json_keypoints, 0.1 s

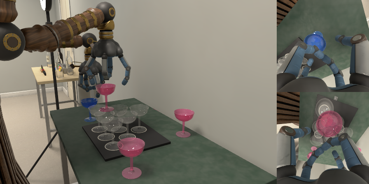R 408 -52 276, 0 0 -100, 87 -50 0, 115, tips 0 -67 179, 8 0 149, 0 68 179, -8 0 148. L 420 253 156, 0 1 -100, -13 99 1, 116, tips 0 68 179, 8 0 148, 0 -68 179, -8 0 149. Base. Camera 78 -973 486, 44 86 -26, 89 -46 -1
{"right": {"points": [407.3, -52.7, 396.4, 349.0, -18.5, 276.5, 466.1, -86.2, 276.4], "thumb": [0.0, -67.2, 179.1], "index": [8.1, 0.0, 148.8], "middle": [-0.4, 67.7, 179.3], "ring": [-8.3, 0.1, 148.1]}, "left": {"points": [419.6, 252.4, 276.4, 410.7, 320.8, 156.9, 428.6, 185.8, 156.0], "thumb": [0.0, 67.6, 178.7], "index": [8.5, -0.2, 148.1], "middle": [0.5, -68.1, 179.4], "ring": [-8.0, 0.0, 148.8]}, "base": [0.0, 0.0, 0.000]}

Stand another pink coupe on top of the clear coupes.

{"right": {"points": [402.5, -103.1, 396.9, 343.9, -69.5, 276.9, 460.8, -137.3, 276.9], "thumb": [0.0, -67.2, 179.0], "index": [0.2, 0.0, 141.8], "middle": [-0.5, 68.2, 179.2], "ring": [-2.0, 0.1, 142.6]}, "left": {"points": [396.6, 236.0, 265.0, 387.6, 303.5, 145.1, 405.4, 168.9, 144.9], "index": [1.5, -0.2, 142.3], "middle": [0.5, -67.8, 179.4], "ring": [-0.1, 0.0, 142.3]}, "base": [0.2, -0.1, 0.000]}
